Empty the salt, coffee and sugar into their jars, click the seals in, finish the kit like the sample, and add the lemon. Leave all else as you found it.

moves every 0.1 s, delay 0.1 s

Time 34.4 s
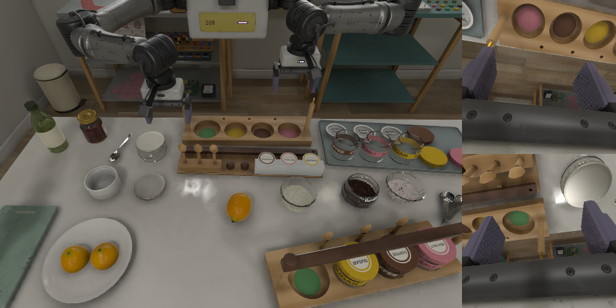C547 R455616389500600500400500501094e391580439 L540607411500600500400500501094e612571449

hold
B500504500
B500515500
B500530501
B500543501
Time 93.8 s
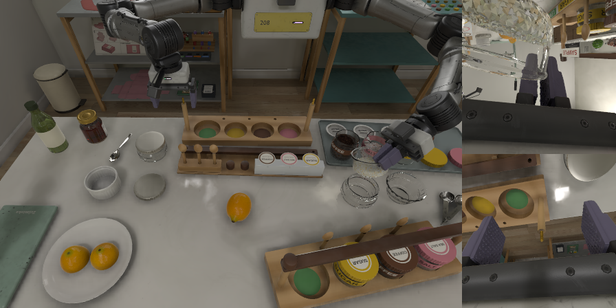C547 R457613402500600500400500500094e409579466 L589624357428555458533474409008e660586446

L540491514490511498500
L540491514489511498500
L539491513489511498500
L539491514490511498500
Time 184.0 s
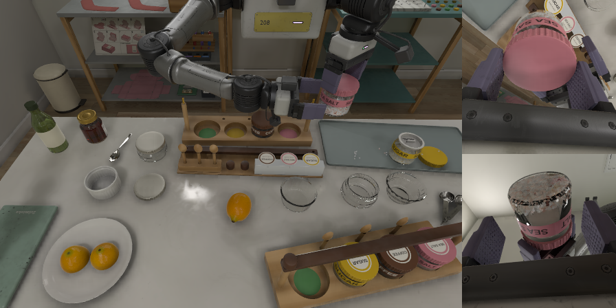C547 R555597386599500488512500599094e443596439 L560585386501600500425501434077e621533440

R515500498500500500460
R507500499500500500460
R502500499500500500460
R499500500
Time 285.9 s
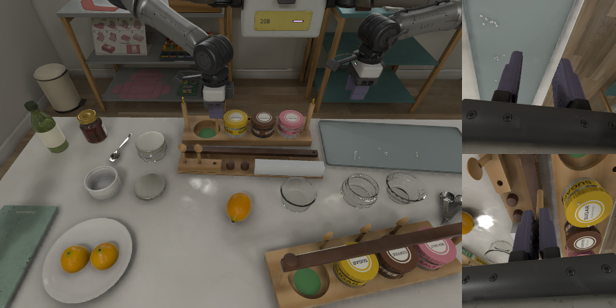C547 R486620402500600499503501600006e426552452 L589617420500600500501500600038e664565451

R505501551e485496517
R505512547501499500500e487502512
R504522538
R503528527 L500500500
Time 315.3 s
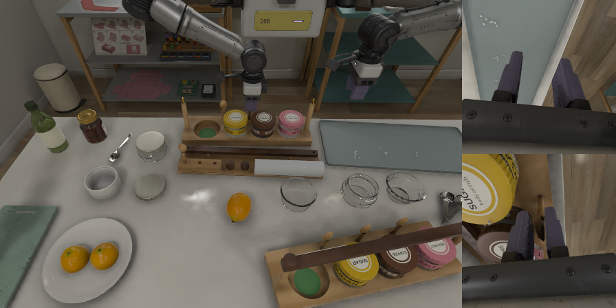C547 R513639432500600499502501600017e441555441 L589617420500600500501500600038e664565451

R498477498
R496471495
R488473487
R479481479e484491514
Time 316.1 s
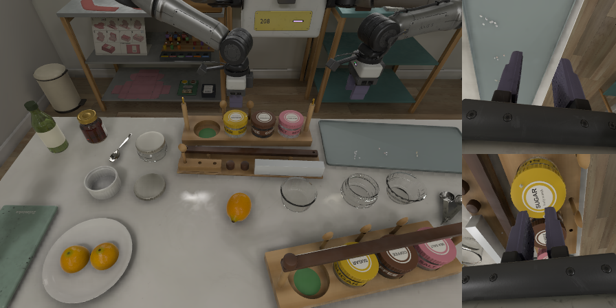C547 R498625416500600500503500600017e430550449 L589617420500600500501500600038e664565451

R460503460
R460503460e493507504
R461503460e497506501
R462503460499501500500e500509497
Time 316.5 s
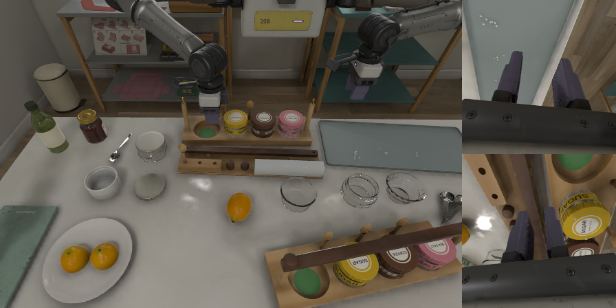C547 R481627399500600501504499600017e425554452 L589617420500600500501500600038e664565451

R464503462e502510495
R468502466e504508494
R476502474
R485501483
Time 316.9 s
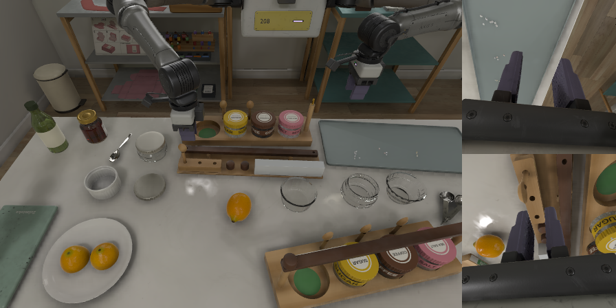C547 R466628383501600500504500600017e425558451 L589617420500600500501500600038e664565451

R493501492500500500500
hold
hold
hold
hold
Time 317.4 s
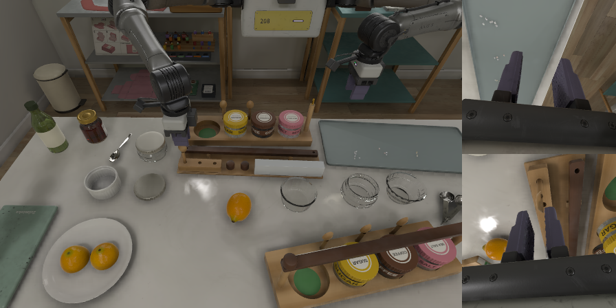C547 R463628380501600500504500600017e426560450 L589617420500600500501500600038e664565451

hold
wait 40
R499506500
R497512500500501501500
R496519501
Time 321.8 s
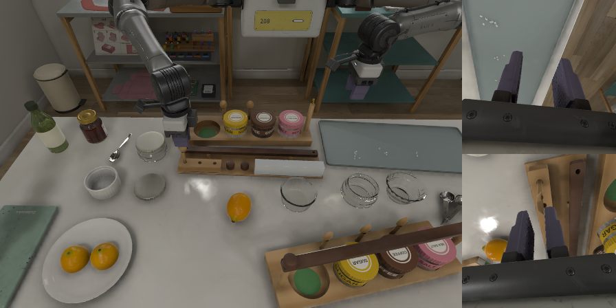C547 R463630380501600500505500600017e426560450 L589617420500600500501500600038e664565451

R497522501
R498519500
R500511500
hold
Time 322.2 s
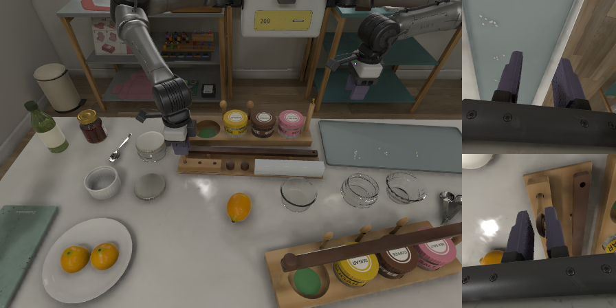C547 R462638380500600500505500600017e426564449 L589617420500600500501500600038e664565451

R500501500
hold
R500500500500500500483
hold
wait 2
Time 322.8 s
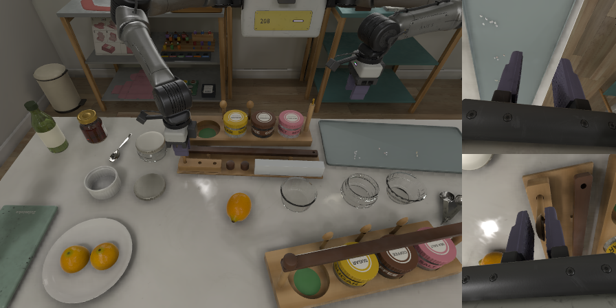C547 R462638380500600500505500600014e427565449 L589617420500600500501500600038e664565451

hold
hold
hold
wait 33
R500492500
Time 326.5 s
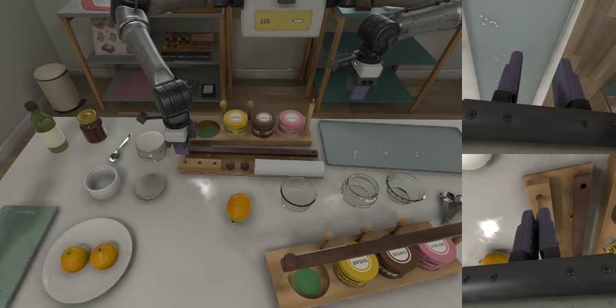C547 R462638380500600500505500600006e427565449 L589617420500600500501500600038e664565451

R501483500
R506475504
R513471510
R525472517
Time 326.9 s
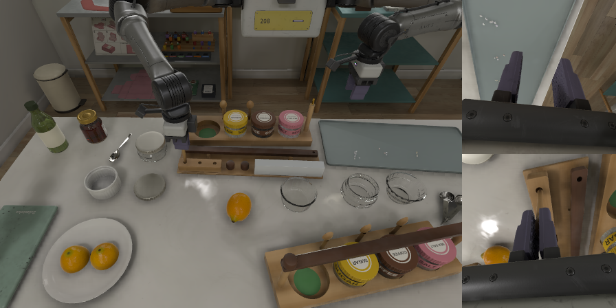C547 R463632381500600500505500600006e426562450 L589617420500600500501500600038e664565451

R535477523500499500500
R542483528
R544486530
R546486531
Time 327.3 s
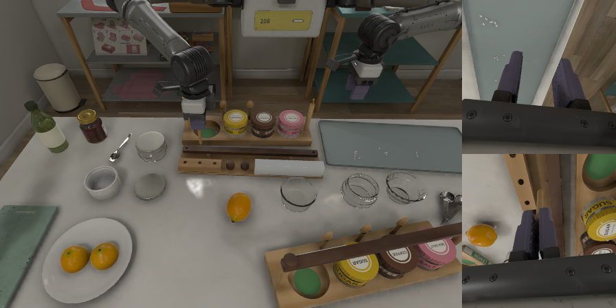C547 R476622390499600500505500600006e426555451 L589617420500600500501500600038e664565451

R546487531e514485496
R546488530500499500500e518484494
R546491531e519486492
R546494531501499499500e523487489
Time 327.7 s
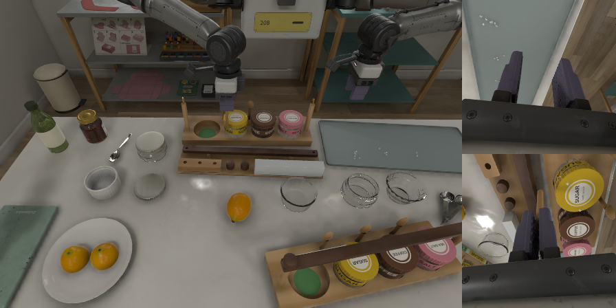C547 R496616404499600499504501600006e432549449 L589617420500600500501500600038e664566451

R546498531
R547500532
R546502532500499500500
R543509529
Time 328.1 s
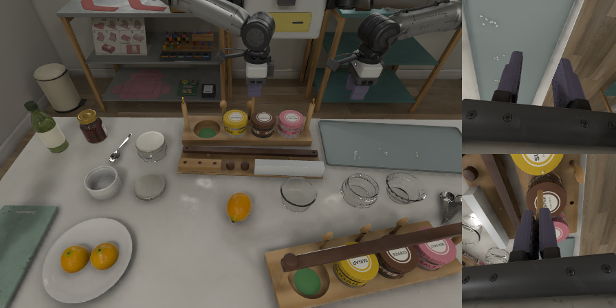C547 R516615418500600500503500600006e443544444 L589617420500600500501500600038e664565451

R538517525
R529527519e530508485
R519533513e524512487
R510530507
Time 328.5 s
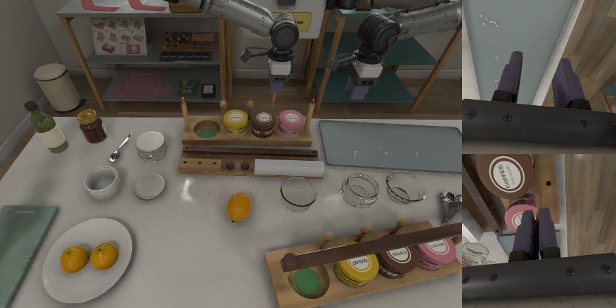C547 R532622429499600500502500600006e457544438 L589617420500600500501500600038e664565451

R504521503
R501511501
hold
hold
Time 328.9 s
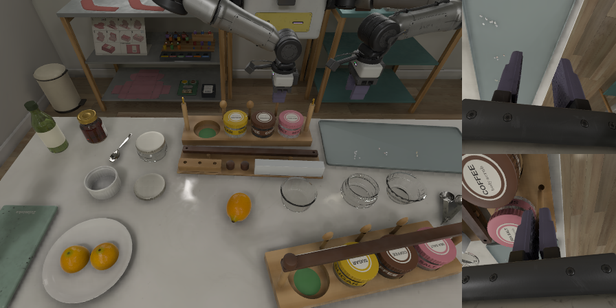C547 R535631431500600500502500600006e462549435 L589617420500600500501500600038e664565451

hold
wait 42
R501502501
R502504501
R502507501
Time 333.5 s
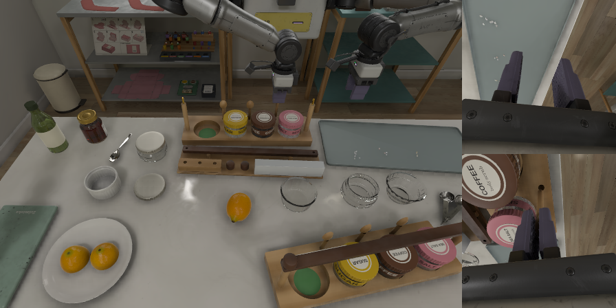C547 R535632431500600500502500600006e462549434 L589617420500600500501500600038e664565451

R501509500
R500511500
R500512500
R500512500
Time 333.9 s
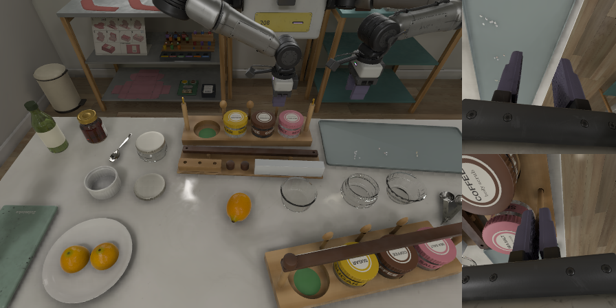C547 R535636431499600500502500600006e463552433 L589617420500600500501500600038e664565451

R500510500
R500505500
hold
R500500500
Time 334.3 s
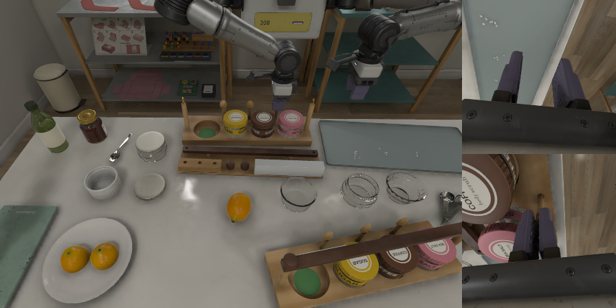C547 R536639431500600500502500600006e464554433 L589617420500600500501500600038e664565451

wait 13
R500500500500500500511
hold
hold
hold
hold
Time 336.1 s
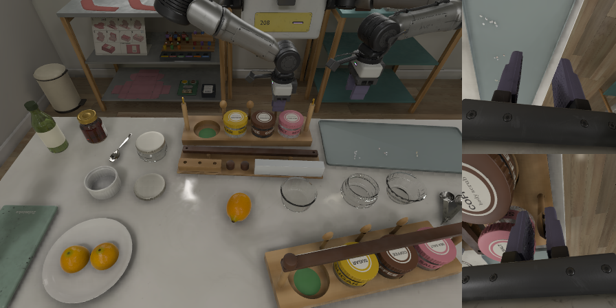C547 R536639431500600500502500600017e464554433 L589617420500600500501500600038e664565451

hold
hold
hold
hold
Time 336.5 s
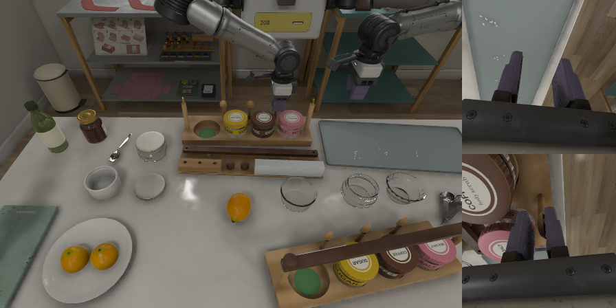C547 R536639431500600500502500600017e464554433 L589617420500600500501500600038e664565451

hold
hold
hold
hold
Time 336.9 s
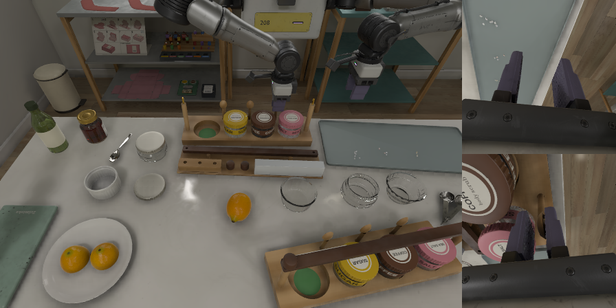C547 R536639431500600500502500600017e464554433 L589617420500600500501500600038e664565451

hold
hold
hold
hold
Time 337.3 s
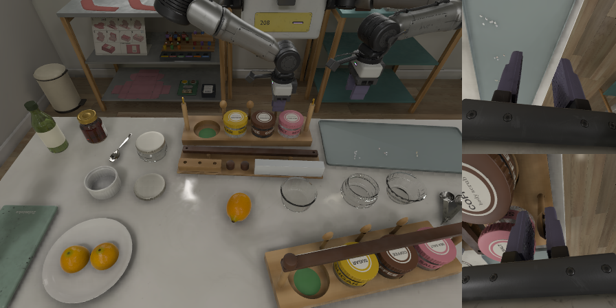C547 R536639431500600500502500600017e464554433 L589617420500600500501500600038e664565451

hold
hold
hold
hold
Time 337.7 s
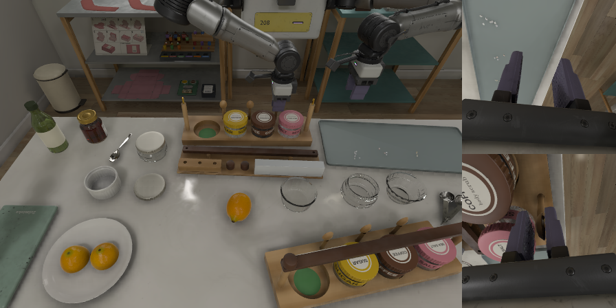C547 R536639431500600500502500600017e464554433 L589617420500600500501500600038e664565451

hold
R500494500
R500487500
R499478499
R498471497e494480508
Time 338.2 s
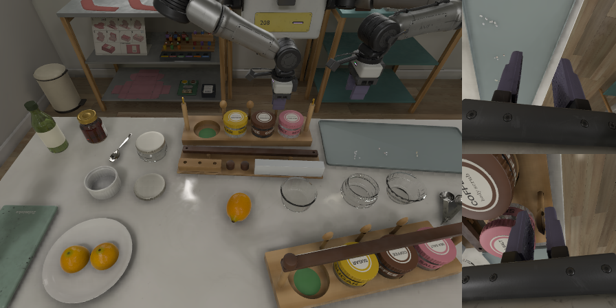C547 R536637431500600500502500600017e463553433 L589617420500600500501500600038e664565451

R494470490
R489474481500500500517
R482484471
R477495462500501500500
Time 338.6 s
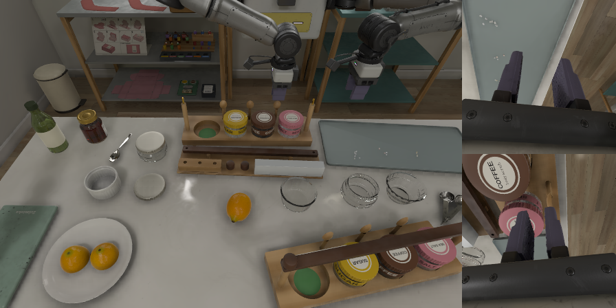C547 R533625427500600500502500600017e458546437 L589617420500600500501500600038e664565451

R474505456
R473511454500501500500
R473516456e491515499
R475520460499501500500
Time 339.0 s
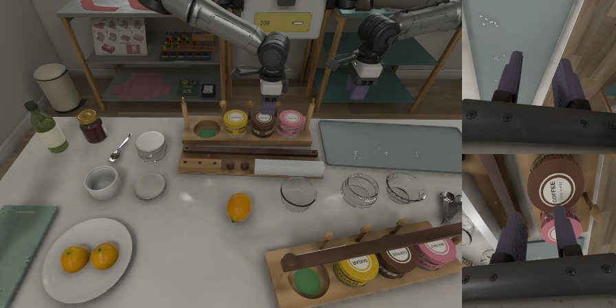C547 R522625409500600500504500600034e451551438 L589617420500600500501500600038e664565451

R481524468
R487526478
R493523488500500500500
R497517495
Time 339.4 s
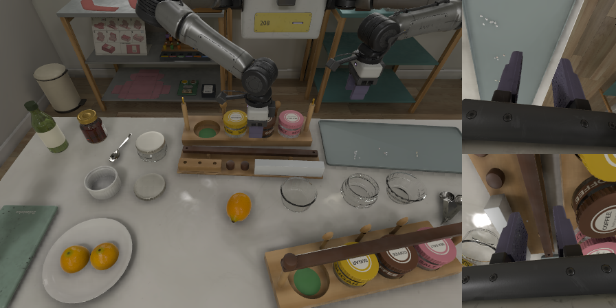C547 R514635395500600500505500600034e450559436 L589617420500600500501500600038e664565451

R499509499
hold
hold
hold
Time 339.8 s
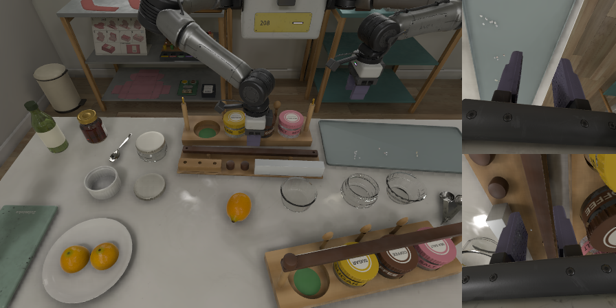C547 R513640393500600500505500600034e450562435 L589617420500600500501500600038e664565451

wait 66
R500509500
R500518500
R500525500
R500527500
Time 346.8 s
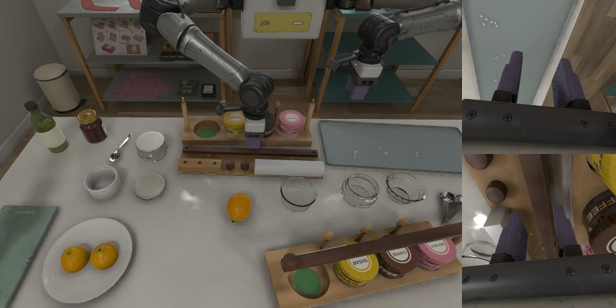C547 R513644393500600500505500600034e451564435 L589617420500600500501500600038e664565451

R499523500
R500515500e504504498
Re503499499
R500501499
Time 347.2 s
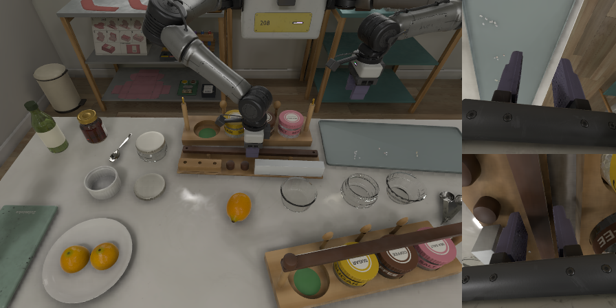C547 R513653394500600500505500600034e452569433 L589617420500600500501500600038e664565451

hold
R500500500500500500466
R500500500
hold
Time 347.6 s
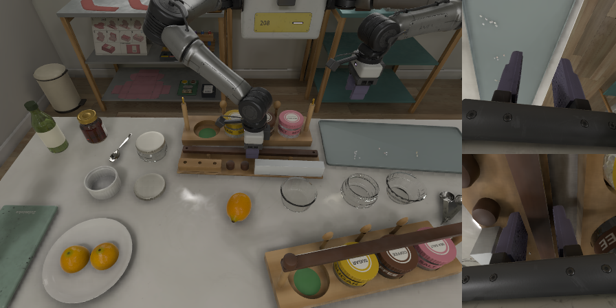C547 R513653393500600500505500600034e453569433 L589617420500600500501500600038e664565451

hold
hold
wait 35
R500497500
R500493500
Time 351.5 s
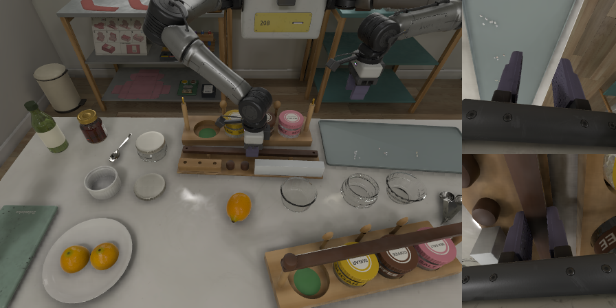C547 R513653393500600500505500600021e453569433 L589617420500600500501500600038e664565451

R500486502
R500479505
R500472509
R499466512
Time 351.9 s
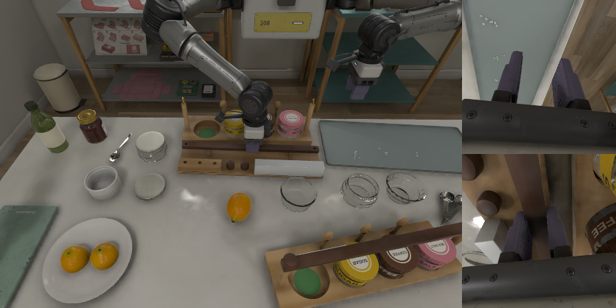C547 R513648394500600500505500600021e451566434 L589617420500600500501500600038e664565451

R499462516500499500500
R499460519
R499460520
R499462522e489475513
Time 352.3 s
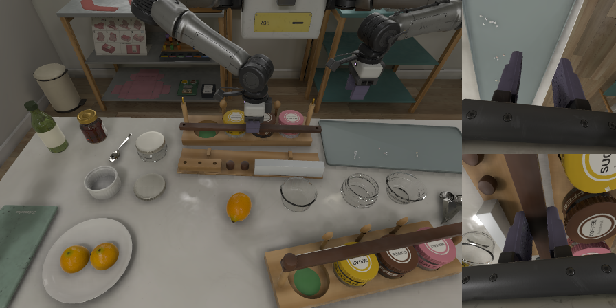C547 R512632401500600499504501600021e446556439 L589617420500600500501500600038e664565451

R499467524501499500500e490477513
R499475525e490482512
R498484523500499500500
R499491519500499500500
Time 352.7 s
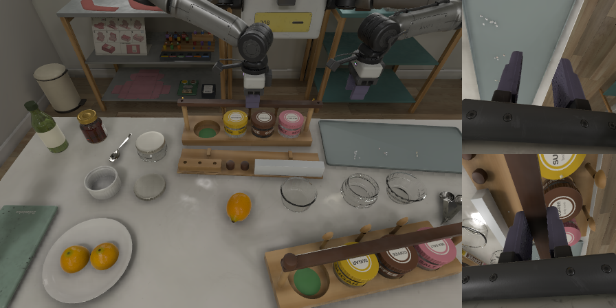C547 R512618411500600500503500600021e441546444 L589617420500600500501500600038e664565451

R500498513
R500503508
hold
hold
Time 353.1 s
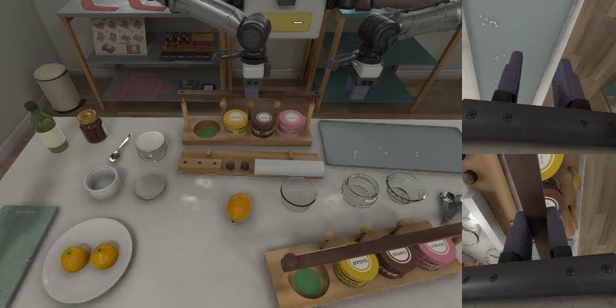C547 R511616417500600500502500600021e439545446 L589617420500600500501500600038e664565451

hold
R500500500
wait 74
R499501500
R499502500500499500500
R499502501
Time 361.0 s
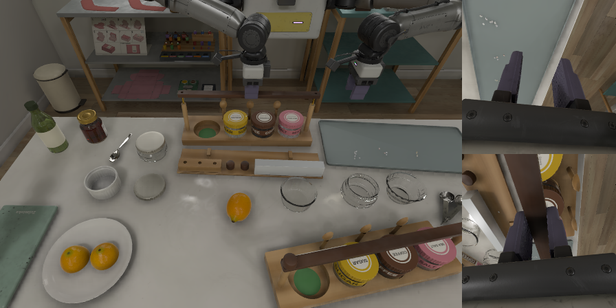C547 R511616418500600500502500600021e439545446 L589617420500600500501500600038e664565451

R500502501
R500503500
R500505500
R500507500
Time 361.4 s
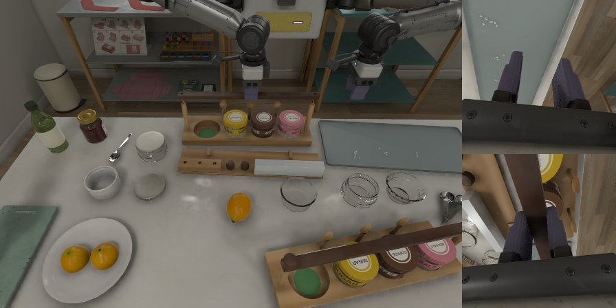C547 R511618418500600500501500600021e438546446 L589617420500600500501500600038e664565451

R500510500
R500511500
R500510500
R500508500
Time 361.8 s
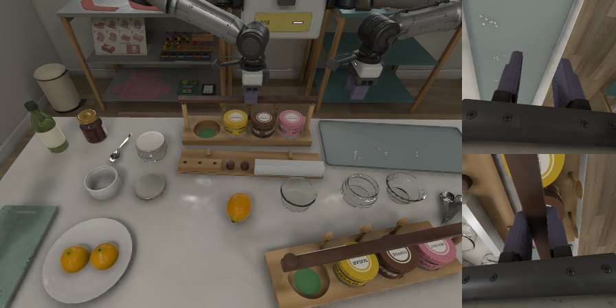C547 R511622418500600500501500600021e439548445 L589617420500600500501500600038e664565451

hold
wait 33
R500500500500500500515
hold
hold
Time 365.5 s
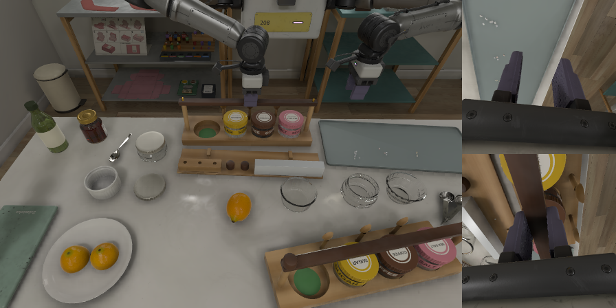C547 R511624418500600500501500600021e439549444 L589617420500600500501500600038e664565451

hold
hold
hold
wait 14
R500496499
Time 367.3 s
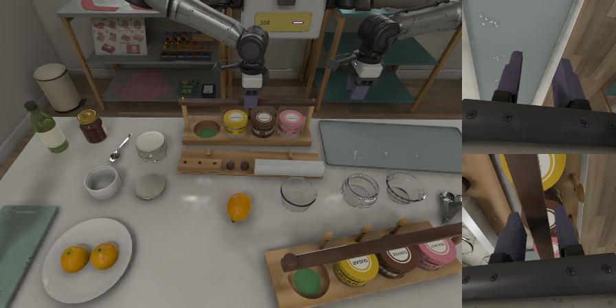C547 R511624418500600500501500600036e439549444 L589617420500600500501500600038e664565451

R500490498
R497485493
R493484486e499492504
R489490476500501500500
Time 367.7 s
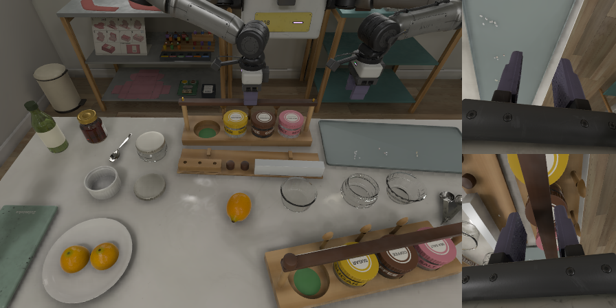C547 R510619416500600500501500600036e438548445 L589617420500600500501500600038e664565451

R486499467
R484513462500501500500
R482525460500501501500
R483534461500501501500
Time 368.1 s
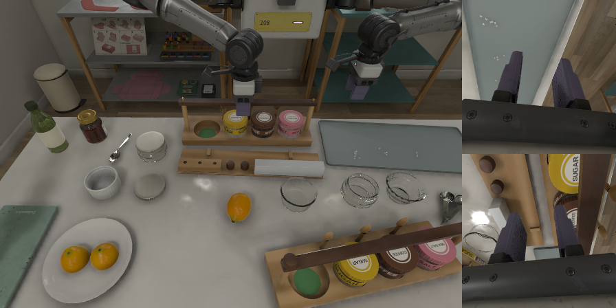C547 R504621401500600500502500600036e438550445 L589617420500600500501500600038e664565451

R484538463500501500500e509525488
R485537466499501500500e510523489
R487531471499501500500
R491523479
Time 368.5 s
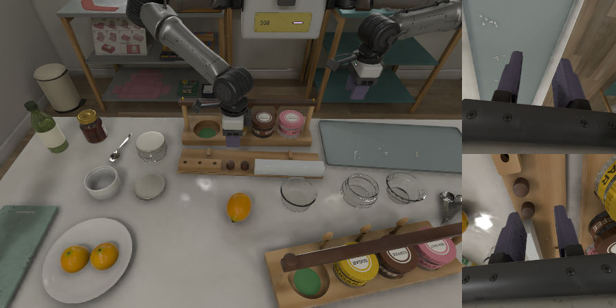C547 R497636386500600500504500600036e442560440 L589617420500600500501500600038e664565451

R495515487
R498507494
hold
R500501500
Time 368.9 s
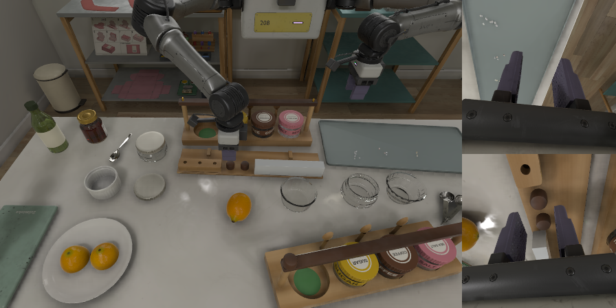C547 R495641381500600500504500600036e444565437 L589617420500600500501500600038e664565451

hold
R500500500
hold
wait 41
R501505500
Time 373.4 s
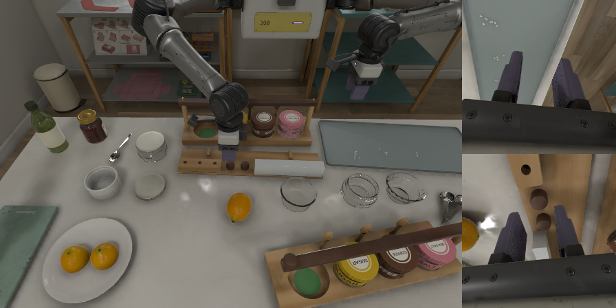C547 R495642381500600500504500600036e444565437 L589617420500600500501500600038e664565451

R501511500500501500500
R501517500
R501521500
R501522500
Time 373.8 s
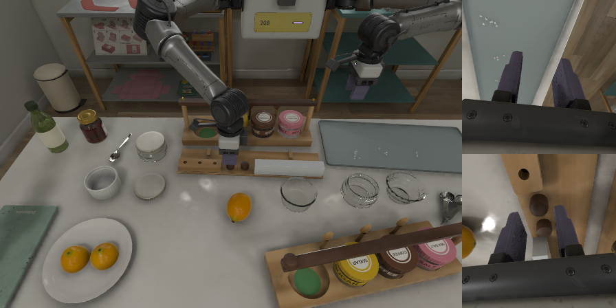C547 R496647381500600500505500600036e445568437 L589617420500600500501500600038e664565451

R500519500
R500514500
R500509500
hold
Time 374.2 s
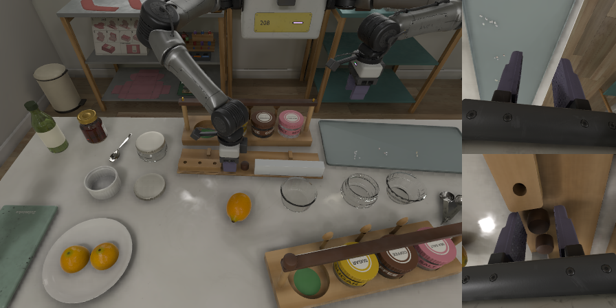C547 R496654381500600500505500600036e446573436 L589617420500600500501500600038e664565451

hold
R500500500500500500464
hold
hold
hold
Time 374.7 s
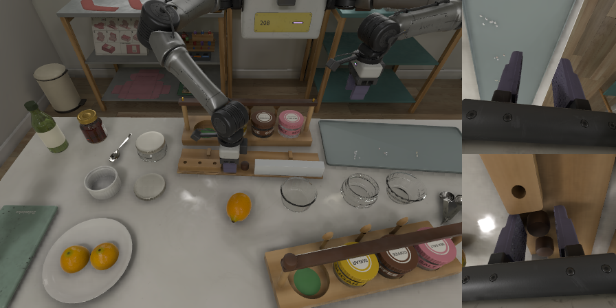C547 R496655381500600500505500600032e446573436 L589617420500600500501500600038e664565451

hold
hold
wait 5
R500494500 L494500497
R499488500500499500500 L487499494
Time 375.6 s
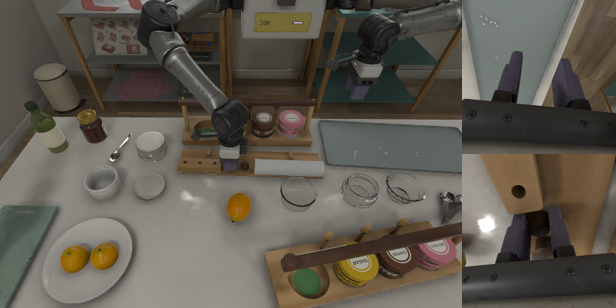C547 R496655381500600500505500600025e446573436 L589617420500600500501500600038e664565451

R495479503500494500500 L477499489
R491471509500486500500e486479509 L468499485
R483467518500473500500 L458500481500501500500
R476467525501460500500 L452501478
